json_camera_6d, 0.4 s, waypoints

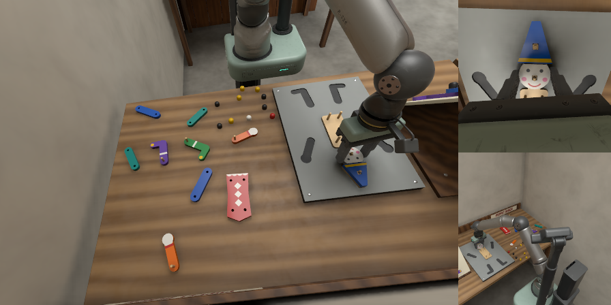R 307 5 523, 11 59 80, -97 22 -3, 53. Camera 517, -9 -50 -86
{"arm": {"position": [0.307, 0.005, 0.523], "rotation": [0.197, 0.778, -0.597, -0.975, 0.222, -0.032], "gripper": 0.053}}

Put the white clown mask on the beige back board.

{"arm": {"position": [0.307, 0.006, 0.524], "rotation": [0.196, 0.777, -0.598, -0.975, 0.222, -0.032], "gripper": 0.064}}
